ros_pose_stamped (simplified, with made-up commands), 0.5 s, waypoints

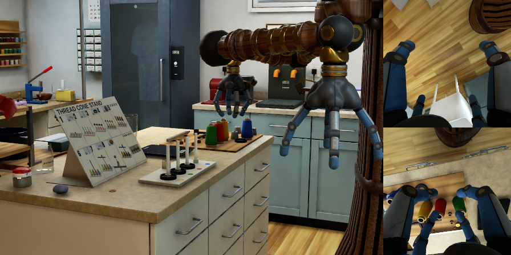R 507 -356 1026, 1 1 -100, 93 36 1, 71, tips 0 -45 179, 45 0 179, 0 46 179, -45 0 179. L 149 746 1098, 0 0 -100, 0 -100 0, 195, tips 0 110 179, 110 0 179, 0 -110 179, -110 0 179. Base. Camera 248 2052 1376, 18 -97 -17, -98 -18 0
right_pose: {position: {x: 0.5074, y: -0.3565, z: 1.0262}, orientation: {x: 0.564, y: 0.826, z: 0.005, w: 0.001}}
right_gripper: {position: 0.0708}
right_thumb: {thumb_x: 0.0000, thumb_y: -0.0448, thumb_z: 0.1788}
right_index: {index_x: 0.0450, index_y: 0.0003, index_z: 0.1790}
right_middle: {middle_x: -0.0004, middle_y: 0.0456, middle_z: 0.1792}
right_ring: {ring_x: -0.0449, ring_y: -0.0002, ring_z: 0.1786}
left_pose: {position: {x: 0.1494, y: 0.7465, z: 1.0984}, orientation: {x: 1.000, y: 0.000, z: -0.001, w: 0.000}}
left_gripper: {position: 0.1954}
left_thumb: {thumb_x: 0.0000, thumb_y: 0.1097, thumb_z: 0.1789}
left_index: {index_x: 0.1098, index_y: 0.0000, index_z: 0.1788}
left_middle: {middle_x: 0.0000, middle_y: -0.1098, middle_z: 0.1788}
left_ring: {ring_x: -0.1098, ring_y: 0.0000, ring_z: 0.1788}
base: {forward: 0.0000, left: 0.0000, turn_left: 0.000}

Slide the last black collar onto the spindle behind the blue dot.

right_pose: {position: {x: 0.4793, y: -0.4666, z: 1.0171}, orientation: {x: 0.607, y: 0.795, z: 0.001, w: 0.002}}
right_gripper: {position: 0.0707}
right_thumb: {thumb_x: 0.0000, thumb_y: -0.0454, thumb_z: 0.1791}
right_index: {index_x: 0.0449, index_y: 0.0003, index_z: 0.1791}
right_middle: {middle_x: -0.0004, middle_y: 0.0455, middle_z: 0.1793}
right_ring: {ring_x: -0.0446, ring_y: -0.0002, ring_z: 0.1788}
left_pose: {position: {x: 0.1493, y: 0.7462, z: 1.0989}, orientation: {x: 1.000, y: 0.000, z: -0.001, w: 0.000}}
